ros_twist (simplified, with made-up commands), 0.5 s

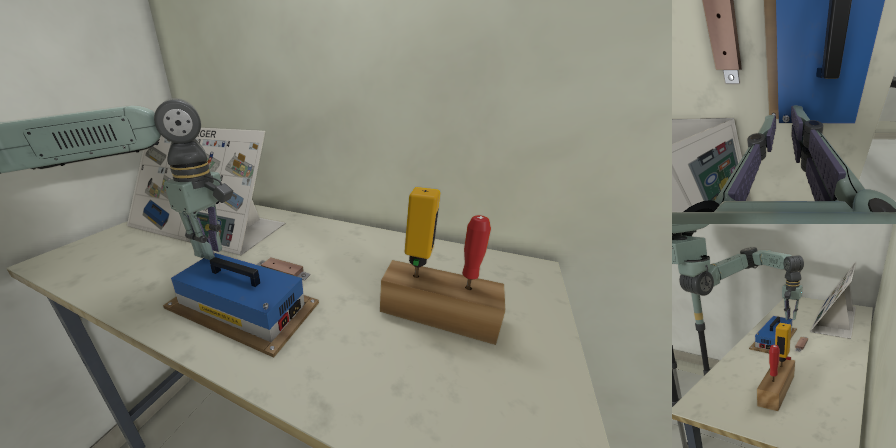R 629 148 882, 1 0 -100, -100 0 -1, 20. Base. Camera 274 -333 1182, 80 42 -43, 46 -89 -3

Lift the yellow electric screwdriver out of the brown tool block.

twist: {linear: {x: 0.015, y: -0.051, z: 0.084}, angular: {x: 0.00, y: 0.00, z: 0.00}}
gripper: {position: 0.061}
cmd_vel: {linear: {x: 0.000, y: 0.000}, angular: {z: 0.000}}
